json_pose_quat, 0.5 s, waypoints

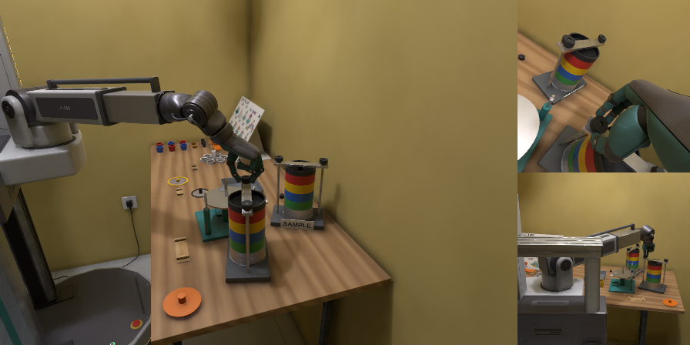R 543 -537 1015, -1 1 -100, 94 -35 -1, 24, tips 15 28 121, 24 69 123, 5 66 123, -8 30 72, -16 30 61. Base. Camera 204 -1240 1376, 44 80 -40, 88 -48 0
{"arm": {"position": [0.543, -0.537, 1.015], "rotation": [0.006, -0.822, -0.569, 0.001], "gripper": 0.024, "thumb": [0.015, 0.028, 0.121], "index": [0.024, 0.069, 0.123], "middle": [0.005, 0.066, 0.123], "ring": [-0.008, 0.030, 0.072], "little": [-0.016, 0.030, 0.061]}, "base": [0.000, 0.000, 0.000]}

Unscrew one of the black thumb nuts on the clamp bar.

{"arm": {"position": [0.542, -0.535, 1.016], "rotation": [0.000, -0.999, -0.047, 0.002], "gripper": 0.030, "thumb": [0.015, 0.025, 0.121], "index": [0.024, 0.072, 0.123], "middle": [0.005, 0.070, 0.123], "ring": [-0.008, 0.030, 0.075], "little": [-0.017, 0.032, 0.067]}, "base": [0.000, -0.001, 0.000]}
